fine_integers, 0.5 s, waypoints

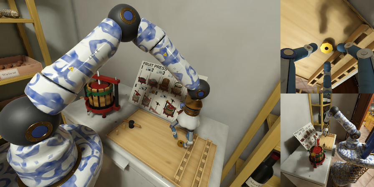R 471 -271 55, 0 0 -100, 12 -99 0, 49, tips 0 -32 147, 28 16 147, -28 16 147. Base. Camera 9 -330 514, 72 48 -50, 58 -81 5
47085,-27109,5482,-31359,-1835,-18,4860,0,-3241,14662,2773,1625,14653,-2798,1623,14659,0,0,0

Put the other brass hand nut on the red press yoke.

46928,-27037,3710,-31296,-1558,-4,4180,0,-2641,14662,2273,1325,14653,-2298,1323,14659,5,3,0
